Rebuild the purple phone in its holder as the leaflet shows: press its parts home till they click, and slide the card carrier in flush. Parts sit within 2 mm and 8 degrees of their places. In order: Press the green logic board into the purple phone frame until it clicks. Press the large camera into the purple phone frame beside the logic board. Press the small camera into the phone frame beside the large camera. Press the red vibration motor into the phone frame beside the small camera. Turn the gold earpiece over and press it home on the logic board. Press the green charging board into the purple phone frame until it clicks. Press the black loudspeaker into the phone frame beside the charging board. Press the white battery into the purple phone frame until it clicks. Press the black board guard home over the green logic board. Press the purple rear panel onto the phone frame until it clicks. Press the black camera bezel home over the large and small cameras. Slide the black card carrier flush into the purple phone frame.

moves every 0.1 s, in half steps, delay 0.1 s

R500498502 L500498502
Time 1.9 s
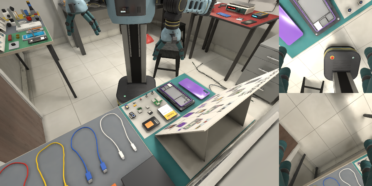C546 R430564412500600500600500498112t519434631i519566631m481566631r481434631e377522466 L530590395500600500400500502112t519566631i519434631m481434631r481566631e580551452

B501498502
B505493506
R500500502 B511486512
B517479519
B522473525
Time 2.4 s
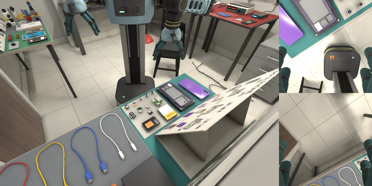C546 R429564407500600500600500501112t519434631i519566631m481566631r481434631e374522459 L529590393500600500400500499112t519566631i519434631m481434631r481566631e577550451

B526467531
B531461536
B535457540
L498500502 B539453544
B541449547
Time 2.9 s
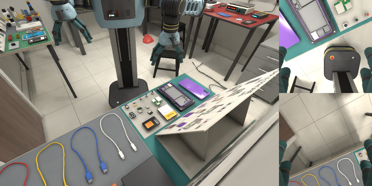C546 R425564383500600500599500515112t519434631i519566631m481566631r481434631e364522427 L526590384500600500401500485112t519566631i519434631m481434631r481566631e566551447

B544447550
B545446551
B546445552
B546444552
B545445551
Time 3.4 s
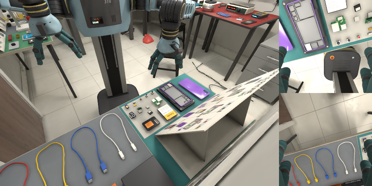C546 R424564350500600500594500533112t519434631i519566631m481566631r481434631e356522382 L523590370500600500406500467112t519566631i519434631m481434631r481566631e551551440

B543447549
B541450547
B539453544
B535457540
B530462535
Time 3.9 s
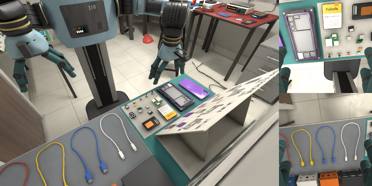C546 R429564321500600500587500548112t519434631i519566631m481566631r481434631e356522341 L524590357500600500412500452112t519566631i519434631m481434631r481566631e539551431

B526468529
B521474524
B516480518
B510487512
B505494506
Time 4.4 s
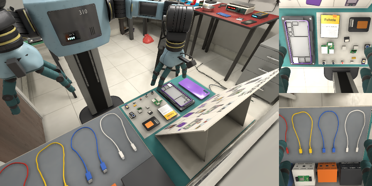C546 R433564307500600500583500555112t519434631i519566631m481566631r481434631e359522322 L525590350500600500417500445112t519566631i519434631m481434631r481566631e534551426

hold
hold
hold
hold
hold
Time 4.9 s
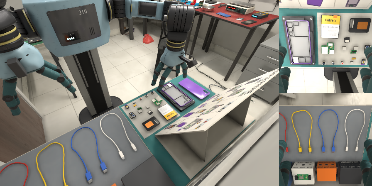C546 R434564307500600500583500556112t519434631i519566631m481566631r481434631e359522321 L525590351500600500417500444112t519566631i519434631m481434631r481566631e534551425

hold
hold
hold
hold
hold
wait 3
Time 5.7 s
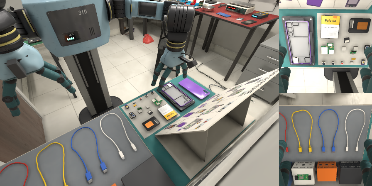C546 R434564307500600500583500556112t519434631i519566631m481566631r481434631e359522321 L525590351500600500417500444112t519566631i519434631m481434631r481566631e534551425

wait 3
L497510506500484500500t500497500i500504500m500504500r500496500
L494520509500464500500t500488500i500512500m500512500r500488500
L492532513502442502500t500488500i500512500m500512500r500488500
L491538515502426502500t500489500i500511500m500511500r500489500
L491540515502416502500t500489500i500511500m500511500r500489500
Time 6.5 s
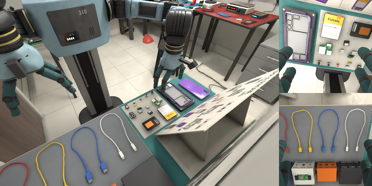C546 R434564307500600500583500556112t519434631i519566631m481566631r481434631e359522321 L524594352499600501436500423091t519553631i519446631m481446631r481554631e534553427

L491538517502412502500t500489496i500511498m500511498r500489498
L491536515502412502500t500489491i500511493m500511493r500489493
L491534515500412502500t500484484i500513487m500513487r500487487
L491534515500412502500t500485484i500516483m500516483r500484483
L491534515499412504500t500493493i500510492m500510492r500490492
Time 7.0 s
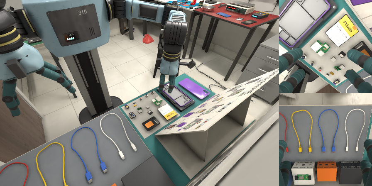C546 R434564307500600500583500556112t519434631i519566631m481566631r481434631e359522321 L522603355497600500495500400050t519531617i519465621m481465621r481535621e535557431

L494532513499412504500t500496499i500510496m500510496r500490496
L494530513499412504500t500498497i500503495m500503495r500497495
L492530511500412502500t500494497i500507497m500507497r500493497
L492530513500412502500t500487493i500517491m500517491r500483491
L492528511498412502500t500499499i500502498m500502498r500498498
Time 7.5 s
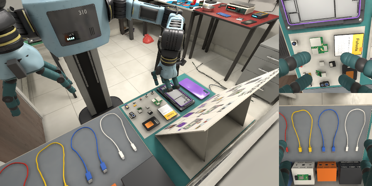C546 R434564307500600500583500556112t519434631i519566631m481566631r481434631e359522321 L521609357496600497557500418029t519523611i519478613m481478613r481523613e535560435

L492528513498412502500t500496497i500508493m500508493r500492493
L494526511498412502500t500507502i500491501m500491501r500509501
L494526511498412502500t500506501i500492501m500492501
L494526509498412502500t500506502r500509503
L494524511496412501500e500508512
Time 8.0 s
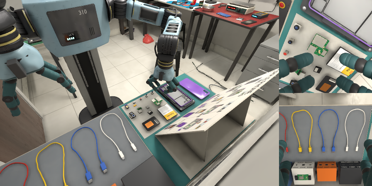C546 R434564307500600500583500556112t519434631i519566631m481566631r481434631e359522321 L520615359498600493595499469036t519527611i519475611m481475611r481525611e535563438

L494524511496412501500e500506510
L494522509496412501500
L494522509498412500500
L495520507498414500500
L495520505498428500500
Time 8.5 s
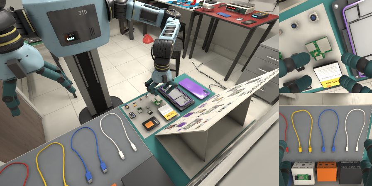C546 R434564307500600500583500556112t519434631i519566631m481566631r481434631e360522321 L519620361503600491594500533038t519527612i519473611m481473611r481528612e535565440

L497518504498444500500
L498512502498468500500
hold
hold
L500498502500498500500
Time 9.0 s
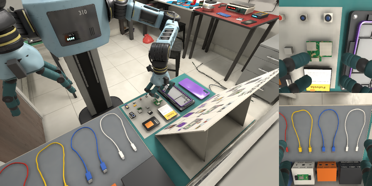C546 R434564307500600500583500556112t519434631i519566631m481566631r481434631e360522321 L519623361506599492583500555038t519527612i519473611m481473611r481528612e535567440

hold
hold
hold
hold
hold
L498498502
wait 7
L498508500
L497520495
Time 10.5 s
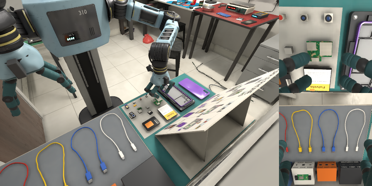C546 R434564307500600500583500556112t519434631i519566631m481566631r481434631e360522321 L519623361506599492583500556038t519527612i519473611m481473611r481528612e535567440

L494536489
L493546483
L494544485
L496536489
L497524495
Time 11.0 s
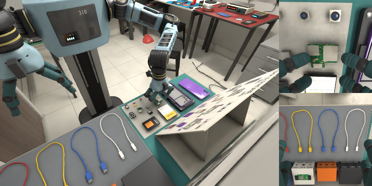C546 R434564307500600500583500556112t519434631i519566631m481566631r481434631e360522321 L518631358505600492583500556038t519527612i519473611m481473611r481528612e533571437

L498514500
hold
L500502502
hold
Lt500497498i500503498m500503498r500497498
hold
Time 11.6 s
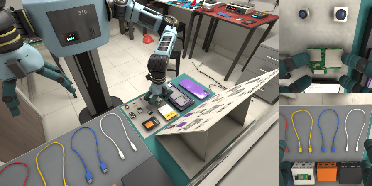C546 R434564307500600500583500556112t519434631i519566631m481566631r481434631e359522321 L518633358506600492583500556034t519525610i519475610m481475610r481525611e533571437

Lt500501500
Lt500502501i500504499m500503499r500497498
Li500504499m500504499
Li500501500r500497499
Lt500498499i500502499m500502499r500499499
Lt500496498i500505497m500504498r500496498
Lt500494497i500508496m500506497r500494497
Li500508496m500506497r500494497
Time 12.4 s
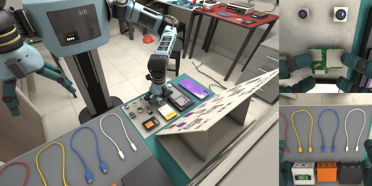C546 R434564307500600500583500556112t519434631i519566631m481566631r481434631e360522321 L518633358506600492583500556033t519526610i519477609m481480608r481521608e533571437

Lt500494496i500509495m500505497r500495497
Lr500497499
Lt500494497m500502500
Li500510495
hold
hold
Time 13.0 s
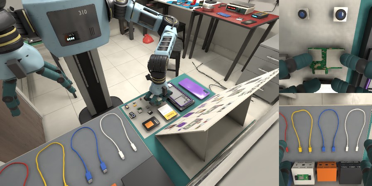C546 R434564307500600500583500556112t519434631i519566631m481566631r481434631e360522321 L518634358506600492583500556033t519525610i519476609m481486606r481515606e533571437

L498492502
L500484500
L510474500
L524466500
L551464498
L576468495
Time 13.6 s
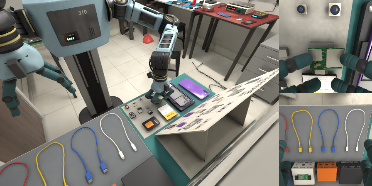C546 R434564307500600500583500556112t519434631i519566631m481566631r481434631e359522321 L521629358506599492583500556033t519525610i519476609m481486606r481515606e534569437

L598480494
L607492494
L600502495
L584508496
L555516499498502498500
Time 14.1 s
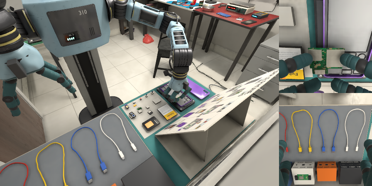C546 R434564307500600500583500556112t519434631i519566631m481566631r481434631e359522321 L542627356505600492583501556033t519525610i519476609m481486606r481515606e534567437

L531518499
L512516500
L504508501500500498500
hold
hold
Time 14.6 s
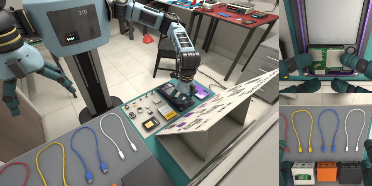C546 R434564307500600500583500556112t519434631i519566631m481566631r481434631e359522321 L546630356506599492583500555033t519525610i519476609m481486606r481515606e534568437

hold
L498502500
L498506500
L498508500
L500508502
L500510502
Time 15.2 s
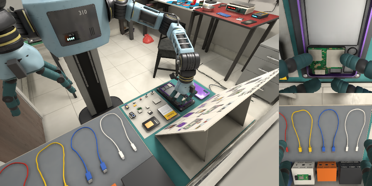C546 R434564307500600500583500556112t519434631i519566631m481566631r481434631e359522321 L546631356506599492583500555033t519525610i519476609m481486606r481515606e534568436

L500516502
L500524502
L500530500
L500530500
L500528502
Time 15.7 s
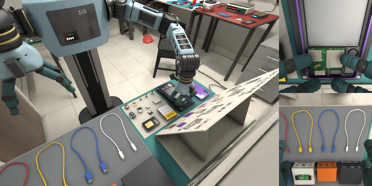C546 R433564307500600500583500556112t519434631i519566631m481566631r481434631e360522321 L546632356506600492583500555033t519525609i519476608m481486606r481515606e533569435

L500518502
L500508502
L500502502
L500498502t500496498i500507498
Lt500499499i500503499
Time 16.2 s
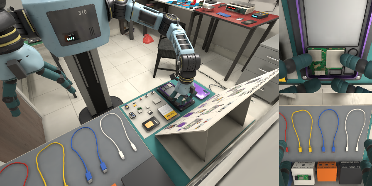C546 R434564307500600500583500556112t519434631i519566631m481566631r481434631e360522321 L546632356505600492583500555033t519525609i519476608m481486606r481515606e534569436

Lt500501500i500499500m500499500r500501500
Lt500502502i500498501m500497500r500503500
Lt500503503i500497502m500494500r500505500
Lt500505504i500495504m500489504r500509504
Lt500505504i500495505m500490505r500509505
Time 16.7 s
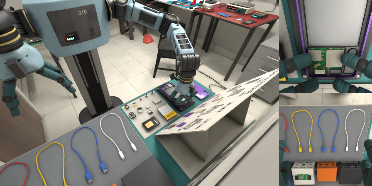C546 R434564307500600500583500556112t519434631i519566631m481566631r481434631e359522321 L546631356506599492583500555035t519526611i519475609m481481606r481520606e534568436

Lt500505504i500494505m500492505r500507505
L500502502t500503502i500494505
Li500493505
Li500492505
L500502502t500500499i500495503
L500498502t500499499i500500499m500502499r500498499
L498494502t500496499i500504498m500506498r500494498
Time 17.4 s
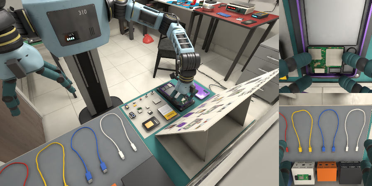C546 R434564307500600500583500556112t519434631i519566631m481566631r481434631e360522321 L546631356505600492583500555038t519529613i519475612m481473611r481526611e534568436

L498488502t500494498i500507496m500509496r500492496
Lt500500499i500497501m500498501r500503501
Li500495502r500505502
hold
hold
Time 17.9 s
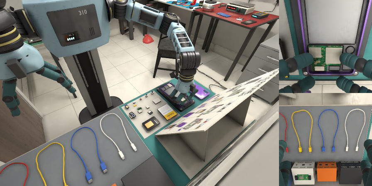C546 R434564307500600500583500556112t519434631i519566631m481566631r481434631e359522321 L546629356506599492583500555036t519527612i519474611m481475611r481525611e534568437

hold
L493490503m500499500
L485484508
L467480517e506488515
L447482526t500497498i500503498m500503498r500497498
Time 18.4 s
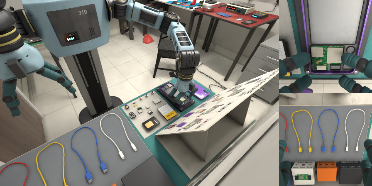C546 R434564307500600500583500556112t519434631i519566631m481566631r481434631e359522321 L544627357506599491583500555038t519527612i519473612m481473611r481527611e534567438

L425486536t500491498i500509498m500509498r500491498
L406492543t500491498i500509498m500510498r500490498
L394498549t500492499i500509499m500509499r500491499
L392502549t500494499i500506499m500506499r500494499
L403506545t500499499i500502499m500501499r500499499
